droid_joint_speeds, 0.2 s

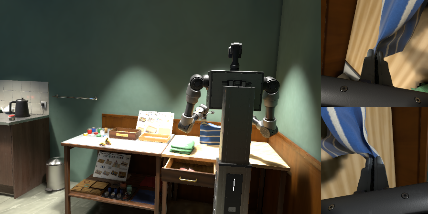R joints 14 13 -32 113 3 -80 -60, 561 -141 1036, 67 9 -73, 74 0 68, 2. L joints 14 12 -28 113 -6 -80 -54, 564 143 1037, 67 -9 -73, -74 1 -68, 3. Torso joints 939. Base. Camera -1604 362 1423, 99 10 -12, 10 -99 3

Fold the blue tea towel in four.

[-0.17, -0.15, 0.47, 0.29, -0.36, 0.22, -0.16, 0.97, -0.11, -0.12, 0.33, 0.28, -0.23, 0.17, -0.16, 0.97, 0.000, 0.000, 0.000, 0.00]
